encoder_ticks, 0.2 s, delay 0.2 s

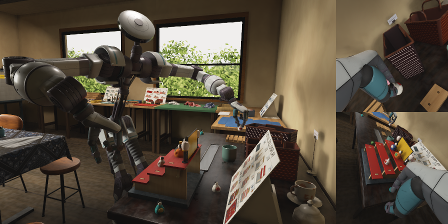R joints 79 81 -64 86 122 -69 -77, 613 -562 226, 0 0 -100, 31 95 0, 19, tips 21 31 154, 22 85 155, 8 54 93. L joints 86 88 -85 112 50 -36 45, 630 525 176, 6 1 -100, -100 -1 -6, 1, tips 21 -42 153, 24 -72 155, 9 -55 79. Torso joints 468. Base. Camera 1252 -967 496, -65 74 -15, 75 66 1
2945,2967,1321,3029,3432,1260,1170,19,21,31,154,22,85,155,8,54,93,3032,3047,1085,3318,2622,1640,2560,1,21,-42,153,24,-72,155,9,-55,79,468,0,0,2048

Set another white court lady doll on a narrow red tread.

2945,2966,1321,3029,3432,1260,1169,18,21,31,154,22,85,155,8,54,93,3096,3020,1037,3401,2668,1634,2456,0,23,-49,151,25,-65,153,9,-55,79,469,0,0,2048
